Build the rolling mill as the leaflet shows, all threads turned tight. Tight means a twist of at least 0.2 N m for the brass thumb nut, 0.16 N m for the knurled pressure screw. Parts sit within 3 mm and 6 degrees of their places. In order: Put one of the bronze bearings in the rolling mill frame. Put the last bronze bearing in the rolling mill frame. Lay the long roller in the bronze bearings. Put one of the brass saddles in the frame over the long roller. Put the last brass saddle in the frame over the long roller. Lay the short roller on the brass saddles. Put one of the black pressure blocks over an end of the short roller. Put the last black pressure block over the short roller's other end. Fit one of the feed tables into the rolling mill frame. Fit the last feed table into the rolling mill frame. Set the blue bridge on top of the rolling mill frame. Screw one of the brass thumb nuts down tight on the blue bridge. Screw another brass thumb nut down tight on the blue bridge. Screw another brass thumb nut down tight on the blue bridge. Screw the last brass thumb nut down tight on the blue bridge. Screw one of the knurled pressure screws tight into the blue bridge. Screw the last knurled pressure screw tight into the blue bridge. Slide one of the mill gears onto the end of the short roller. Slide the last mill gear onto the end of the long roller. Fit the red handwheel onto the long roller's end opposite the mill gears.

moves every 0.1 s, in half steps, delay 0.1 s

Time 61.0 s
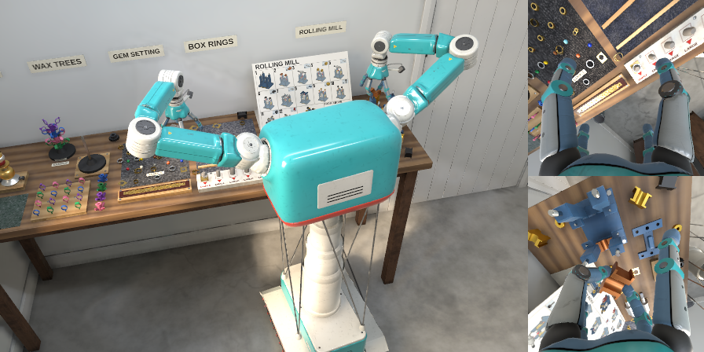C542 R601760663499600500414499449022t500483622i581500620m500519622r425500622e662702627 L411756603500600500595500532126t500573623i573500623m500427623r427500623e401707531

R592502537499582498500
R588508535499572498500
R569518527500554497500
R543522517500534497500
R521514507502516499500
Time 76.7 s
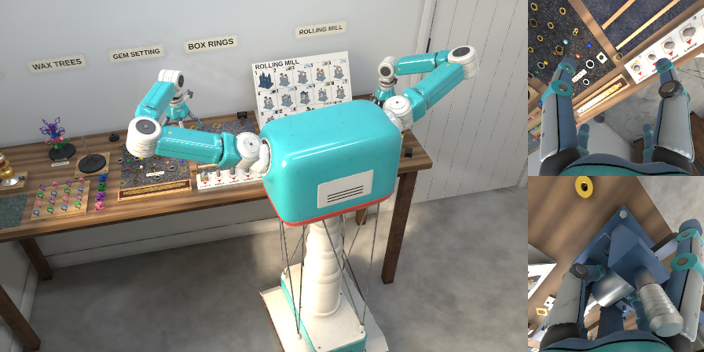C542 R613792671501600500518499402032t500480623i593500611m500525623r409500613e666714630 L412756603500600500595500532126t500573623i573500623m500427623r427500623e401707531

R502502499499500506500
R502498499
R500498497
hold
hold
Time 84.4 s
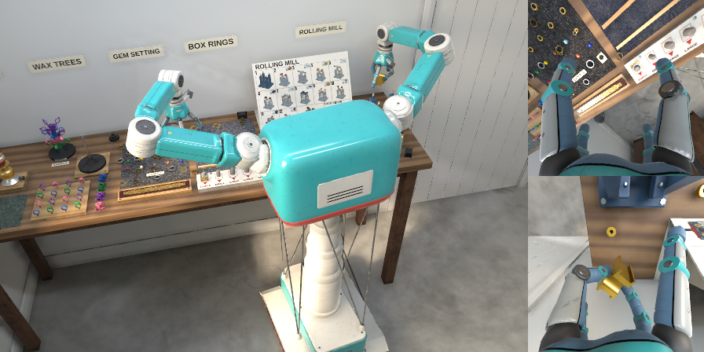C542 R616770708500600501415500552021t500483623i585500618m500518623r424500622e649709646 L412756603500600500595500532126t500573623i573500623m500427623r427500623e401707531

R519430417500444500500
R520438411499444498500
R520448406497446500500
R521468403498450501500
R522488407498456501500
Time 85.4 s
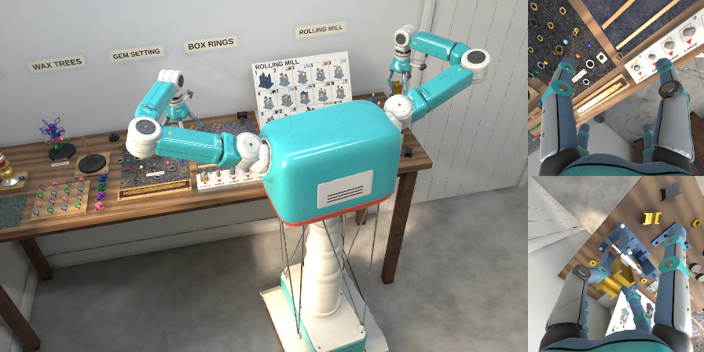C542 R623760672500600500402500482021t500483623i585500618m500518623r425500622e671711618 L411756603500600500595500532126t500573623i573500623m500427623r427500623e401707531

hold
R502496499
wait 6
R500498500
hold
hold
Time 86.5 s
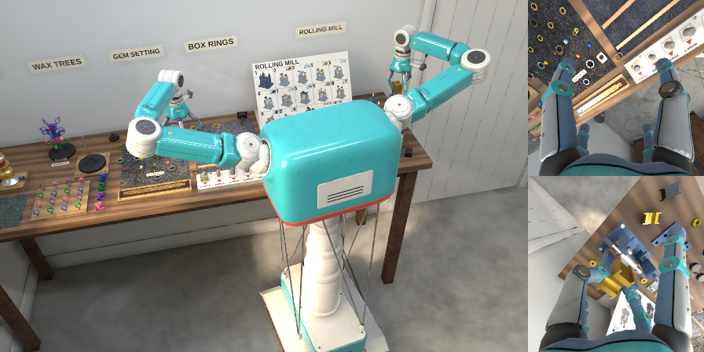C542 R624760672500600500402500482021t500483623i585500618m500518623r425500622e671711618 L411756603500600500595500532126t500573623i573500623m500427623r427500623e401707531

hold
R501516494
R501536494
R502540496503500500500
R503532498
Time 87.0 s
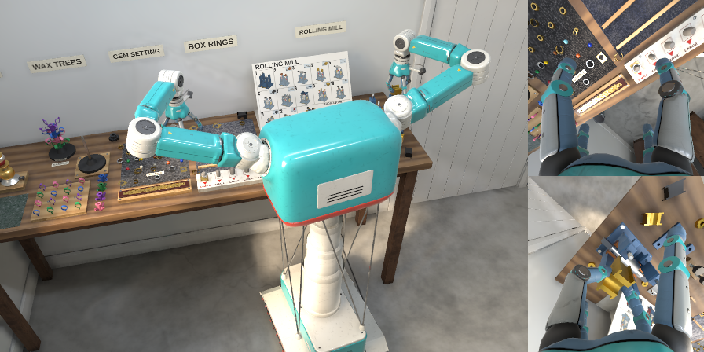C542 R624765672500600500402500482021t500483623i585500618m500518623r425500622e671712618 L412756603500600500595500532126t500573623i573500623m500427623r427500623e401707531

R503526498500500500500
R502526499
R502534499
R502540499
R502542499
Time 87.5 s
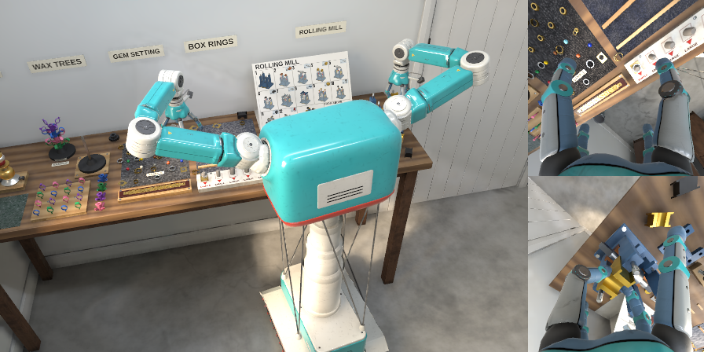C542 R624775672500600501402500482021t500483622i585500618m500518623r425500622e672713618 L411756603500600500595500532126t500573623i573500623m500427623r427500623e401707531

R502542499
R503536500
R503528500
R502514499
R502504499
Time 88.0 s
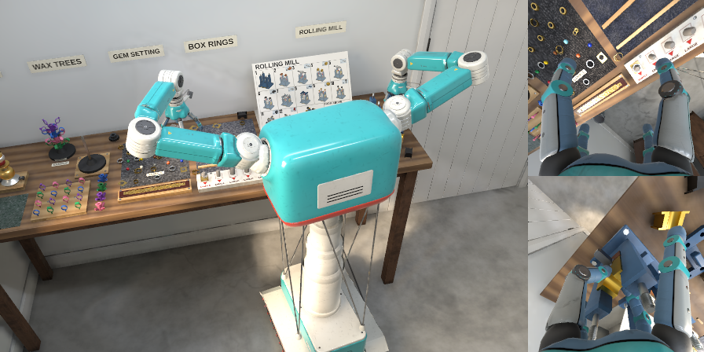C542 R624785672500600501402500482021t500483622i585500618m500518623r425500622e671714620 L411756603500600500595500532126t500573623i573500623m500427623r427500623e401707531

hold
hold
R503502500t500508496m500487494
Rt500499500m500499500
Rt500498500m500501500
Rt500497500m500503500
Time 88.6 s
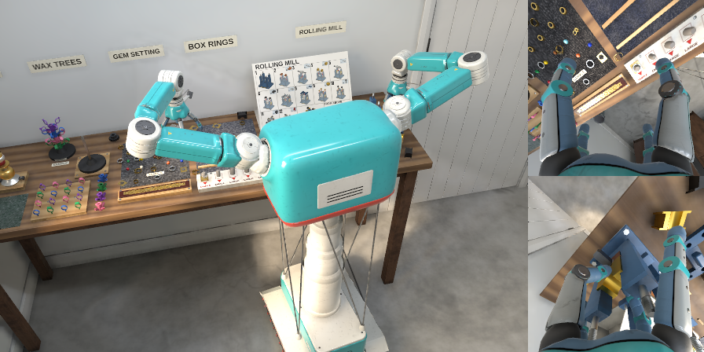C542 R624785672500600501402500482023t500482623i585500618m500518623r425500622e671714620 L411756603500600500595500532126t500573623i573500623m500427623r427500623e401707531

Rt500497500m500504500
R502498499t500492500i503500498m500509500r494500497
R500474497t500484501i505500496m500519501r488500494
R497446500t500483500m500524500r486500491
R497418500t500488500m500515500r486500490
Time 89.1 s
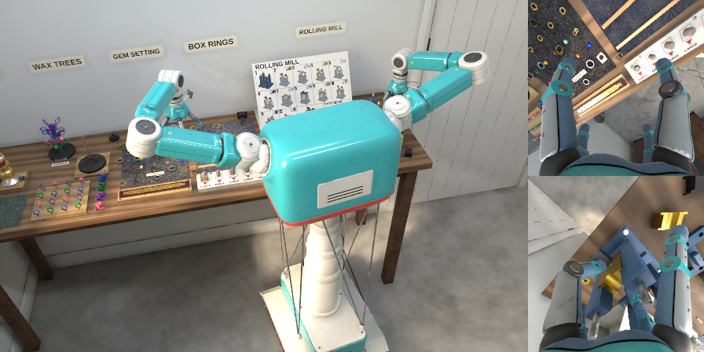C542 R624782672500600501402500482048t500470623i587500616m500531623r417500618e671714619 L412756603500600500595500532126t500573623i573500623m500427623r427500623e401707531

R499408498500504500500i509500492m500505500
R500416500500522500500r492500494
R500430500498546501500
R500448500497566500500r494500495
R500462500497576500500
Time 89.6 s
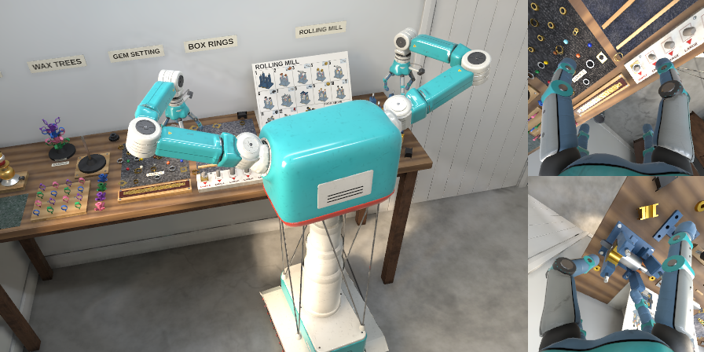C542 R624761672500600501400500506065t500461623i591500613m500540623r406500610e672712617 L411756603500600500595500532126t500573623i573500623m500427623r427500623e401707531

R499472498500568500500r499500499
R500478500500550500500
R502486499500526500500
R500494500500508500500
hold
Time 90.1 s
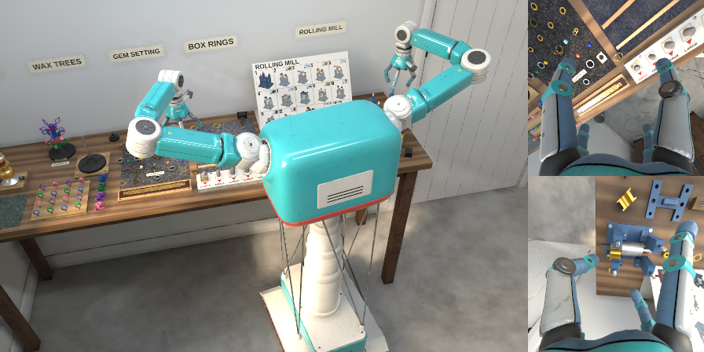C542 R624756672500600500413500549065t500461623i592500612m500540623r404500609e671711618 L411756603500600500595500532126t500573623i573500623m500427623r427500623e401707531

hold
B499500501
B492500507
B479500520
B465499535
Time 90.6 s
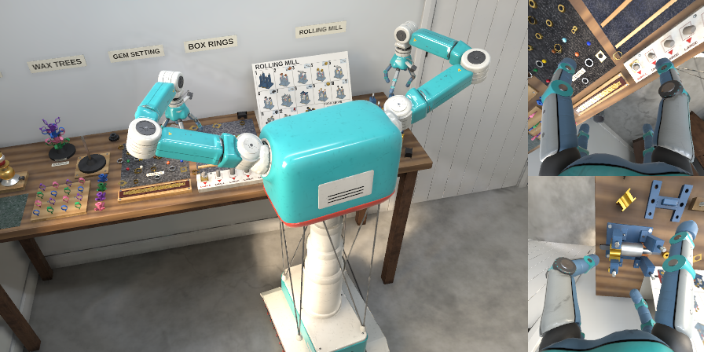C542 R623756672500600500412500548065t500461623i592500612m500540623r404500609e671711617 L412756600500600499594500533126t500573623i573500623m500427623r427500623e401707529

R501494489 L503494488 B453499546
B446500554
L500498497 B443500561
B444500565
R498498501 B450501563
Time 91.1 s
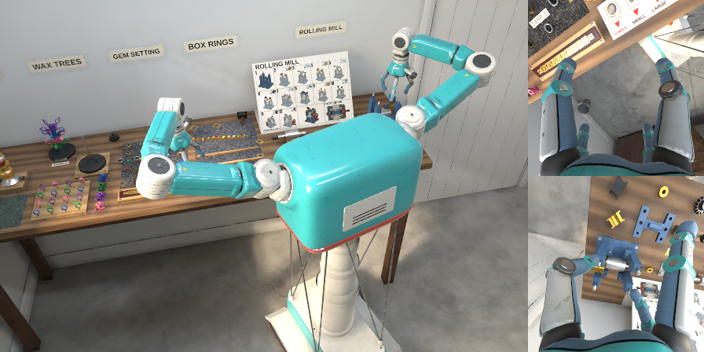C542 R617756657500600500406500535065t500461623i592500612m500540623r404500609e672711612 L419756555500600500589500546126t500573623i573500623m500427623r427500623e417707488

B460502555
B473502547
R498500504 L496500505
hold
L498500507
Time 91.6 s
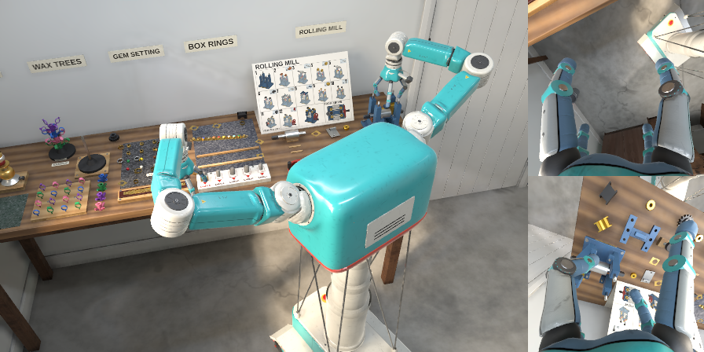C542 R609756650500600500403500523065t500461623i592500612m500540623r404500609e670711611 L424756525500600500583500557126t500573623i573500623m500427623r427500623e432707454

R504498499
hold
hold
hold
hold
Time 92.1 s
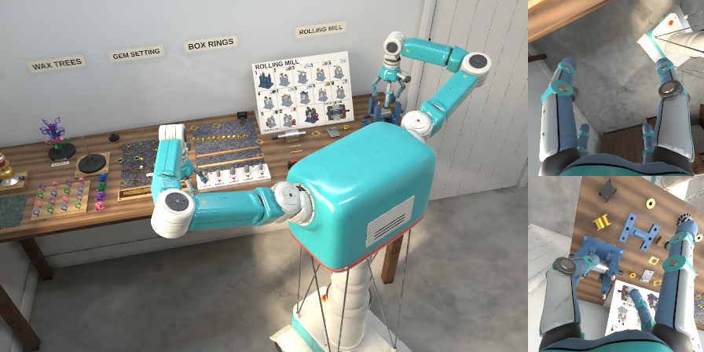C542 R608756651500600500403500522065t500461623i592500612m500540623r404500609e669711612 L424756525500600500582500557126t500573623i573500623m500427623r427500623e433707453

L502496499
hold
R502494499 L500498500 B500500500
R504470495
R508446484500496500500
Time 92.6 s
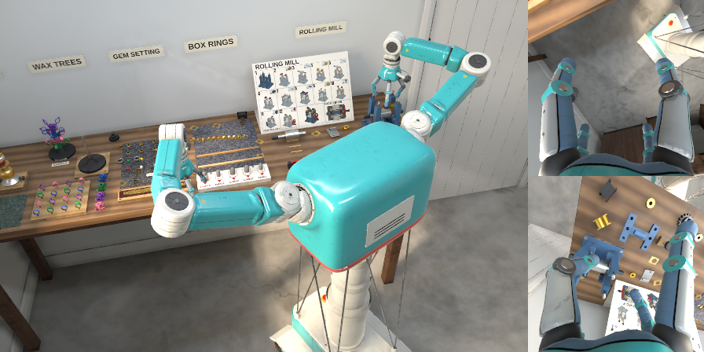C542 R608755651500600500403500522065t500461623i592500612m500540623r404500609e669711612 L424756525500600500582500557126t500573623i573500623m500427623r427500623e433707453

R517448469500476500500
R525464460500452500500
R523488464500426500500
R518504474500410500500
R514512482500404500500
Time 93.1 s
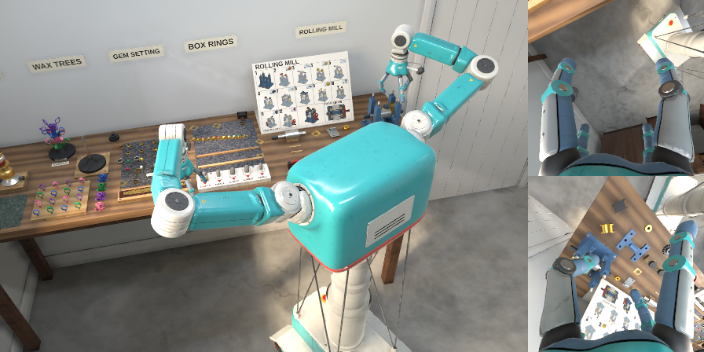C542 R613747643500600500402500480065t500461623i592500612m500540623r404500609e672711608 L424756525500600500582500557126t500573623i573500623m500427623r427500623e433707453

R512516486500400500500
R511516489501400502500
R511516491501400502500
R509516493500400500500e509514493
R507518492500400500500e508512494
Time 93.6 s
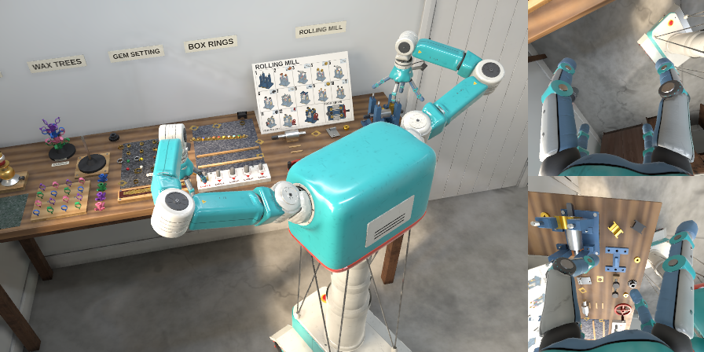C542 R616751640500600500457500410065t500461623i592500612m500540623r404500609e676713603 L424756525500600500582500557126t500573623i573500623m500427623r427500623e433707453

R506516495501400502500
R508516494500400500500
R506516495500402500500
R506516498501402502500
R506516498501400502500
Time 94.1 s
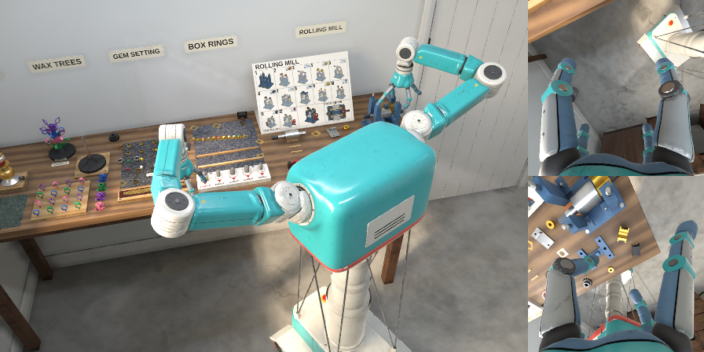C542 R617756638500600500546500411065t500461623i592500612m500540623r404500609e678715601 L424756525500600500582500557126t500573623i573500623m500427623r427500623e433707453

R508516497502400499500e506510495
R506516495500400500500
R505516496501400502500
R506518498501402502500
R506518498500400500500
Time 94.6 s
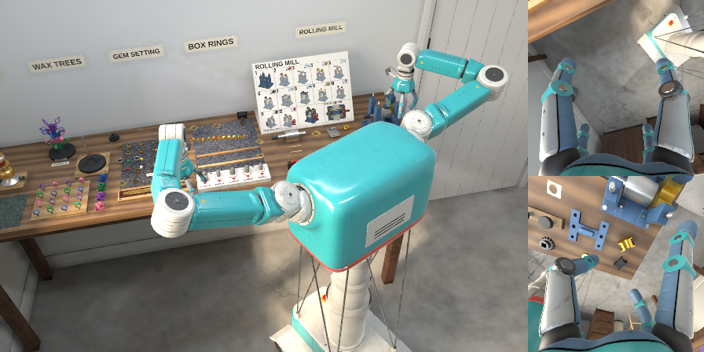C542 R619762638500600500599500484065t500461623i592500612m500540623r404500609e679717599 L424756525500600500582500557126t500573623i573500623m500427623r427500623e433707453

R504518499500400500500
R504518499501400502500e505512496
R507518499501400502500
R506518501500400500500
R504520499500402500500
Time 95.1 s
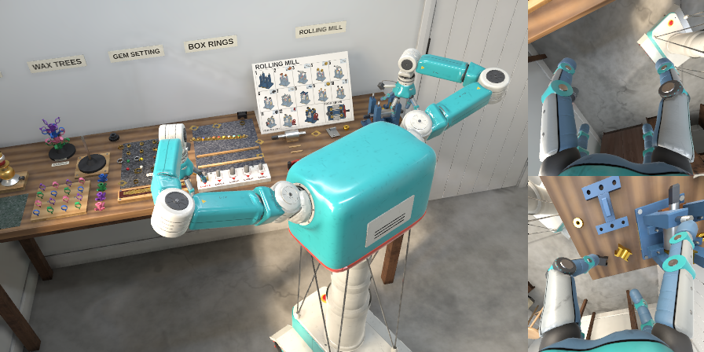C542 R620767638500600500571500570065t500461623i592500612m500540623r404500609e680718598 L424756525500600500582500557126t500573623i573500623m500427623r427500623e433707453

R504520499500400500500
R506522501500400500500
R506524501500400500500e503506498
R506526501501400502500e502512499
R507532502501404502500
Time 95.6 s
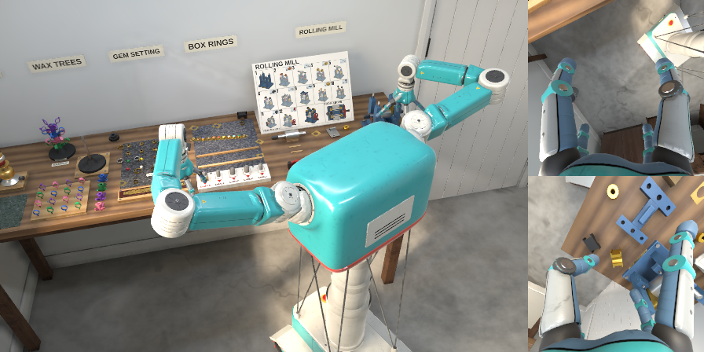C542 R621774638500600500486500599065t500461623i592500612m500540623r404500609e681718597 L424756525500600500582500557126t500573623i573500623m500427623r427500623e433707453

R509552505500426500500
R513570507500450500500
R512568509500474500500
R509556508
R504532505
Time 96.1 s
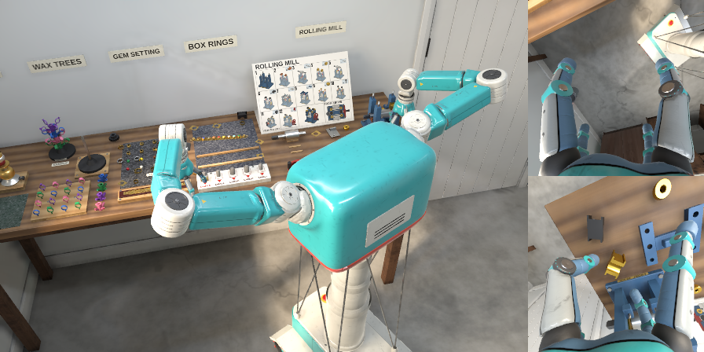C542 R624790640500600500440501580065t500461623i592500612m500540623r404500609e680719598 L424756525500600500582500557126t500573623i573500623m500427623r427500623e433707453

R501508502
R502498499
hold
hold
hold
R502522506t500505500m500495500
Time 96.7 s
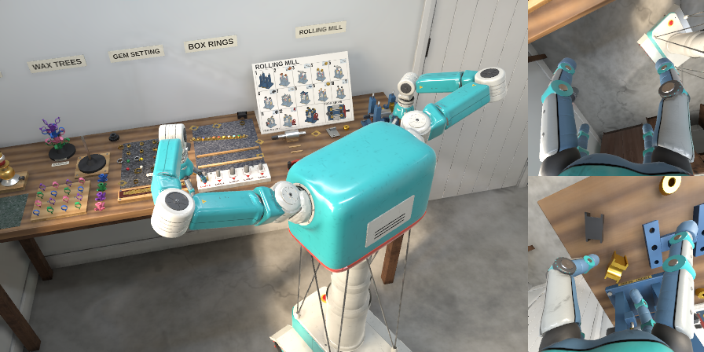C542 R624793640500600500440500580065t500461623i592500612m500540623r404500609e680718599 L424756525500600500582500557126t500573623i573500623m500427623r427500623e433707453

R503546510500498500500
R505552509t500505500m500495500
R504544505t500505500m500495500
R502524499t500505500m500495500
R500506500t500505500m500495500
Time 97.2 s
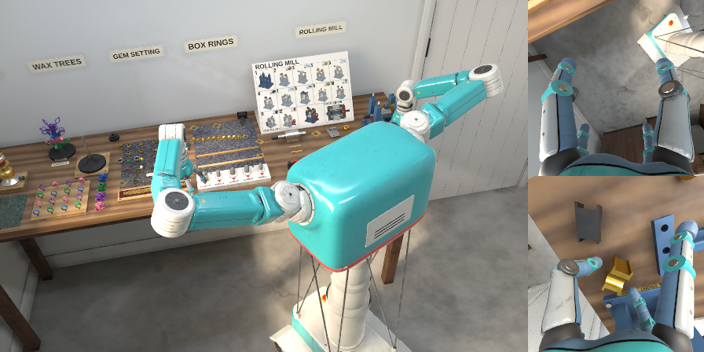C542 R625803642500600499439501580054t500467623i592500612m500534623r404500609e677717604 L424756525500600500582500557126t500573623i573500623m500427623r427500623e433707453

R500498500t500505500m500495500
Rt500505500m500495500
Rt500505500m500495500
Rt500505500m500495500
Rt500505500m500495500
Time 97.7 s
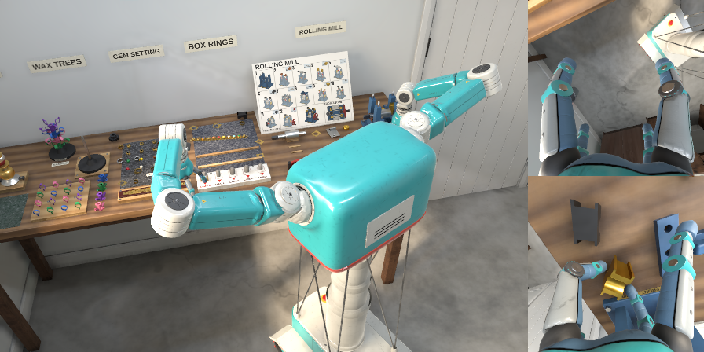C542 R625804642500600500440500580039t500475623i592500612m500527623r404500609e676717604 L424756525500600500582500557126t500573623i573500623m500427623r427500623e433707453

Rt500505500m500495500
Rt500505500m500495500
Rt500505500m500495500
Rt500505500m500499500
Rt500505497i503500497m500491496r501500501
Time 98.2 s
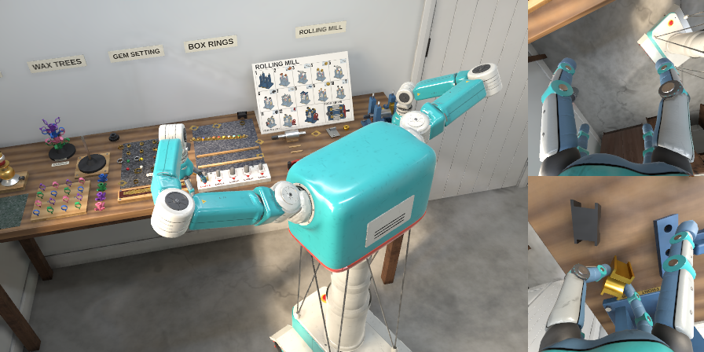C542 R625804642500600500440500580027t500481623i592500612m500522624r404500609e676717604 L424756525500600500582500557126t500573623i573500623m500427623r427500623e433707453

Rt500511494i501500499m500481491r505500504
Rt500516490i498500502m500474485
Ri496500503m500476486r505500504
Rt500516491i496500503m500476487r505500504
Ri496500503r505500504
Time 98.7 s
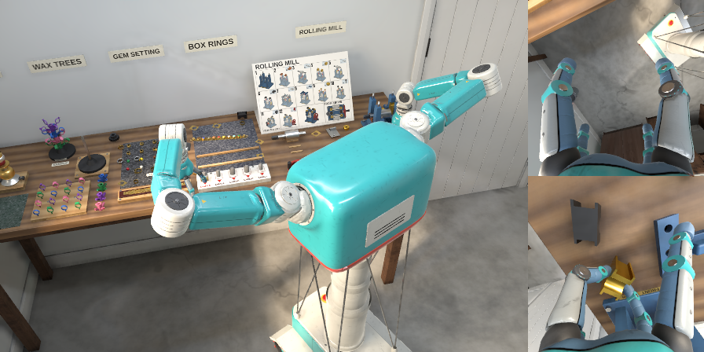C542 R625804642500600500440500580023t500483622i590500614m500519623r409500612e676717604 L424756525500600500582500557126t500573623i573500623m500427623r427500623e433707453

Ri496500502r506500504
R499492498i498500502r506500504
R498470497501500502500i498500501r506500504
R495444494501502502500i496500502r506500503
R490418490500516500500
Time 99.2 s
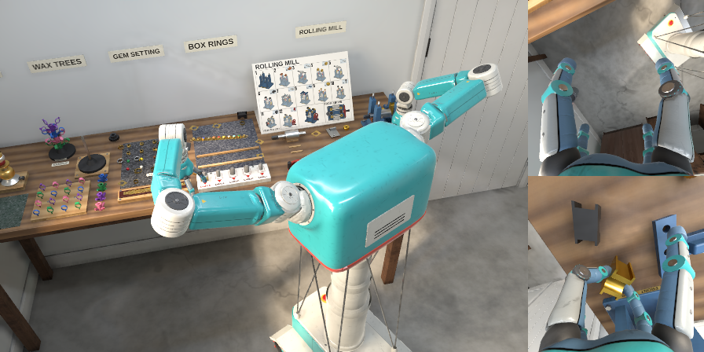C542 R624802642500600500440500580023t500483622i585500617m500519623r416500618e677717603 L424756525500600500582500557126t500573623i573500623m500427623r427500623e433707453

R484402489500534500500e513506477
R476398498500560500500i496500502r503500502e502504496
R468404507500580500500i496500502r504500502e489494516
R462416517499592498500e479486532
R461428518497594500500i497500501r501500500
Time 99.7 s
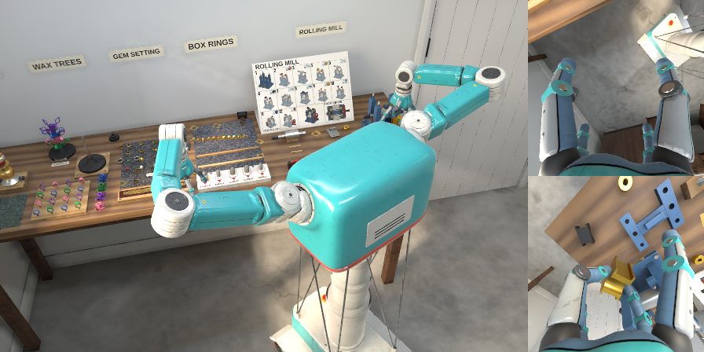C542 R619778641500600501477499597022t500483622i579500620m500519623r422500621e679717600 L424756525500600500582500557126t500573623i573500623m500427623r427500623e433707453

R462434522500594500500r501500500
R463438524500594500500
R465442530500596500500
R465444537500596500500
R470448549500594500500
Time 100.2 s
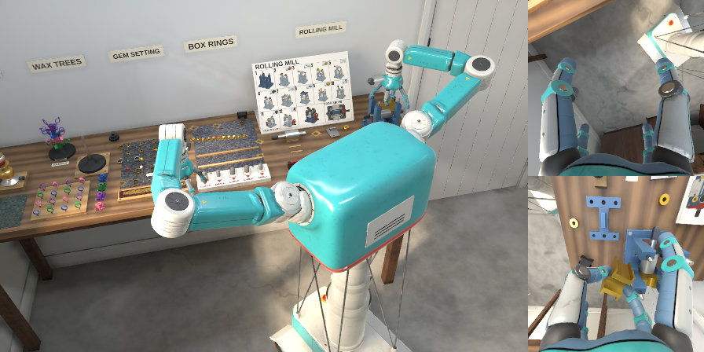C542 R609761648500600500561500579022t500483622i576500622m500519623r425500622e671712610 L424756525500600500582500557126t500573623i573500623m500427623r427500623e433707453

R474456558500594500500e457474533
R483480569500594500500
R490504571500590500500
R496530551500570500500
R501538524500544500500
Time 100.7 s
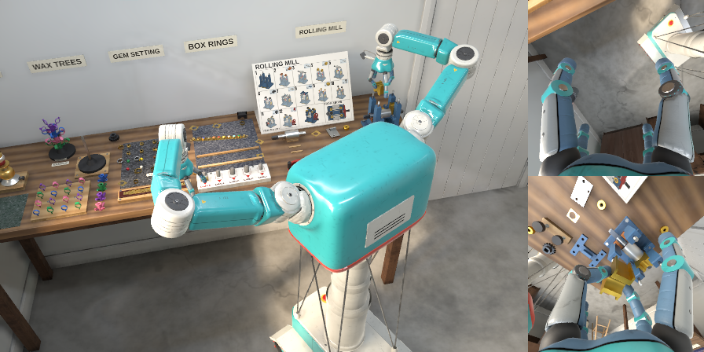C542 R603754665500600500600500504022t500483622i576500622m500519623r425500622e659707620 L424756525500600500582500557126t500573623i573500623m500427623r427500623e433707453

R502524506502522499500
R502506499
R500498497501500502500
hold
hold
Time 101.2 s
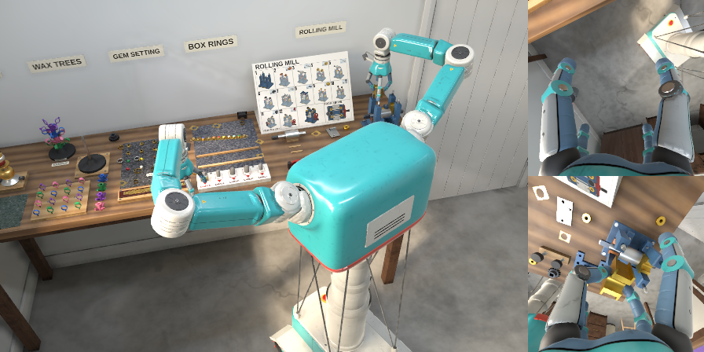C542 R603760668500600500599500483022t500483622i576500622m500519623r425500622e658708621 L424756525500600500582500557126t500573623i573500623m500427623r427500623e433707453

R497506500502492499500
R494518499503484500500
R496532498501486502500
R499538498500494500500
R500536500
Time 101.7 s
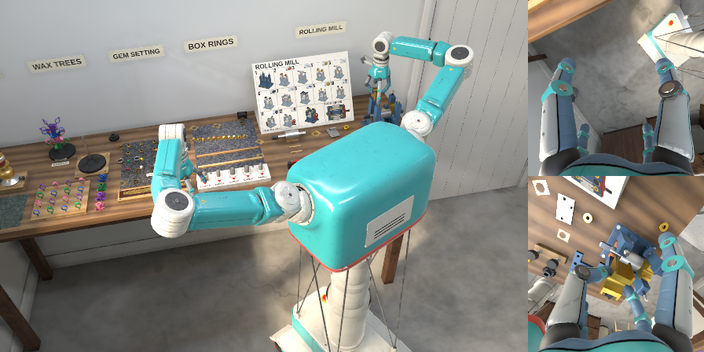C542 R602764668499600501600501491022t500483622i576500622m500519623r425500622e658709621 L424756525500600500582500557126t500573623i573500623m500427623r427500623e433707453

R499530498
R499532498
R499540498
R499544498
R500544500
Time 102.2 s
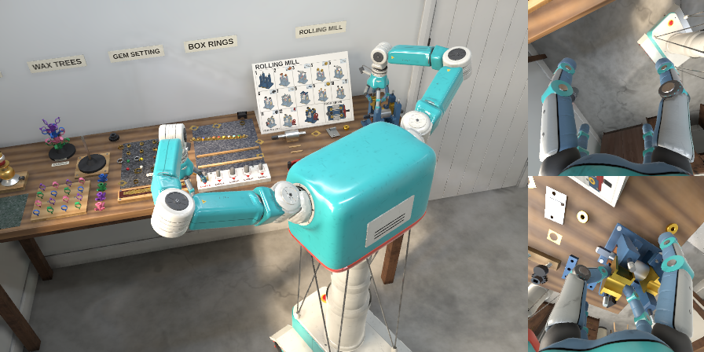C542 R602775668499600501600501492022t500484622i576500622m500519623r425500622e658711623 L424756525500600500582500557126t500573623i573500623m500427623r427500623e433707453

R500538500
R500530497
R500516497
hold
hold
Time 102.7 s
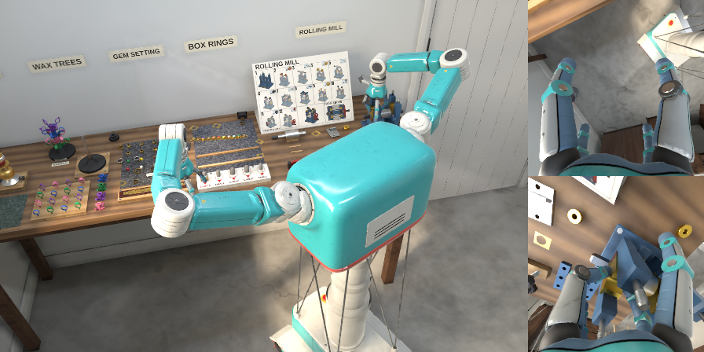C542 R602785668500600501600501492022t500483622i576500622m500519623r425500622e657713624 L424756525500600500582500557126t500573623i573500623m500427623r427500623e433707453

hold
R500502500t500508496m500487494
Rt500499500m500499500
Rt500498500m500501500
Rt500498500m500503500
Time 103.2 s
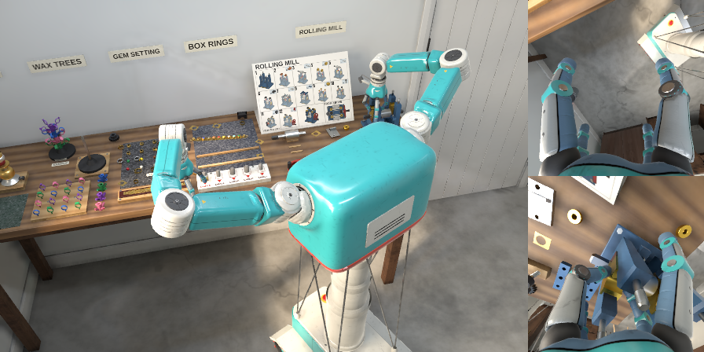C542 R602785668500600501600500492024t500483622i576500622m500520622r425500622e657713625 L424756525500600500582500557126t500573623i573500623m500427623r427500623e433707453

Rt500497500m500504501
R502498499t500492500i506500497m500509501r494500497
R502470499t500483500i513500493m500520501r487500493e502488493
R502438499t500477501i514500492m500531500r486500492
R502410499i513500491m500520500r487500491
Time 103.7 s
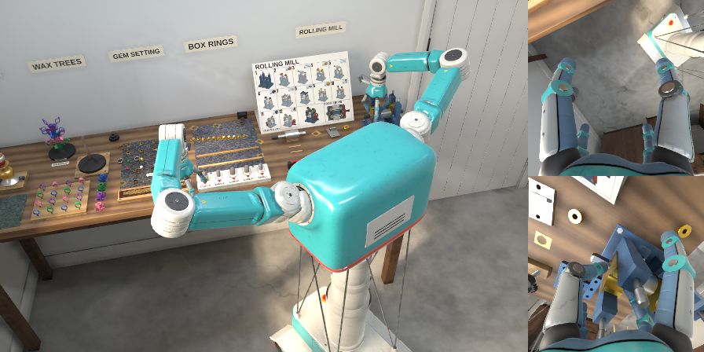C542 R602783668499600501600501492042t500473623i581500619m500528623r420500620e657712624 L424756525500600500582500557126t500573623i573500623m500427623r427500623e433707453

R496400498t500489500i509500493m500509500r491500493
R467420493500508500500i507500495r493500495
R433454489500520500500m500499500
R409486487499530498500m500499500r497500498
R399510487500536500500e424480536
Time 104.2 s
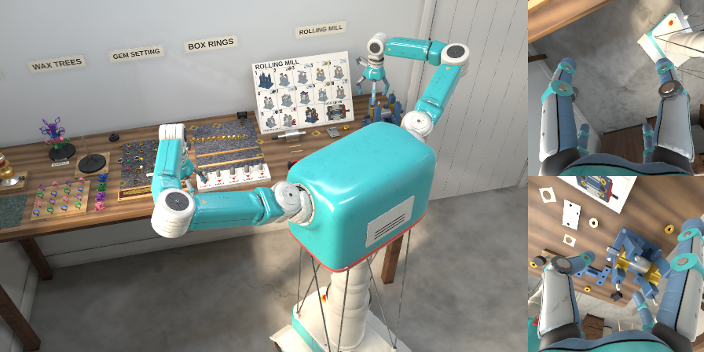C542 R595763667499600501599501485079t500455623i596500609m500547623r405500609e654707624 L424756525500600500582500557126t500573623i573500623m500427623r427500623e433707453

R396522487500540500500
R397524484498544501500
R397530484498546501500
R398532486500548500500
R399532485500550500500
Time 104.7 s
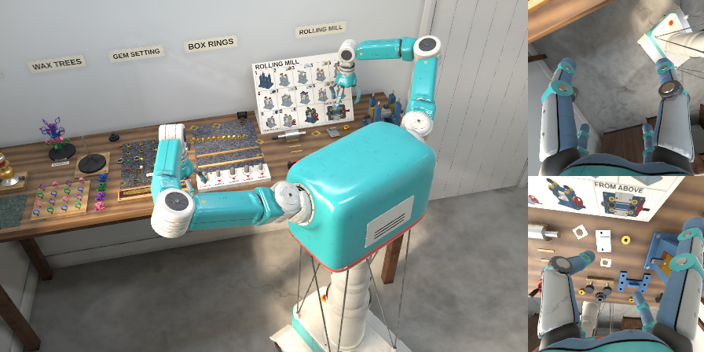C542 R567769664500600501586500449078t500454623i596500609m500546623r404500608e631704634 L424756525500600500582500557126t500573623i573500623m500427623r427500623e433707453

R399534485500552500500
R401536486501550502500e402508508
R401538486500548500500
R402538485500546500500
R403542486500544500500
